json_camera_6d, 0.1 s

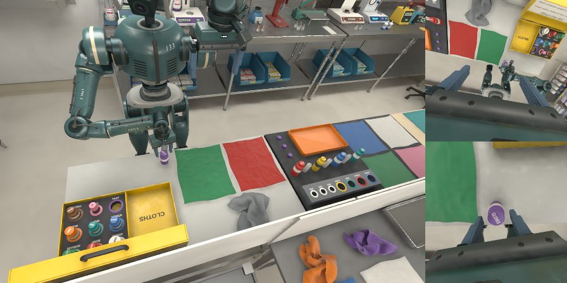R -233 51 1051, -11 65 75, -87 30 -39, 57. L 5 -191 595, -13 62 77, -95 16 -28, 110. Base. Camera 961, 13 -62 -77
{"right": {"position": [-0.233, 0.051, 1.051], "rotation": [0.477, 0.694, -0.540, -0.873, 0.300, -0.385], "gripper": 0.057}, "left": {"position": [0.005, -0.191, 0.595], "rotation": [0.301, 0.767, -0.567, -0.945, 0.161, -0.283], "gripper": 0.110}, "base": [0.000, 0.000, 0.000]}

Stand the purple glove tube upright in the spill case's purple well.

{"right": {"position": [-0.234, 0.059, 1.060], "rotation": [0.480, 0.692, -0.538, -0.871, 0.303, -0.387], "gripper": 0.057}, "left": {"position": [0.005, -0.191, 0.595], "rotation": [0.301, 0.767, -0.567, -0.945, 0.162, -0.283], "gripper": 0.110}, "base": [0.000, 0.000, 0.000]}
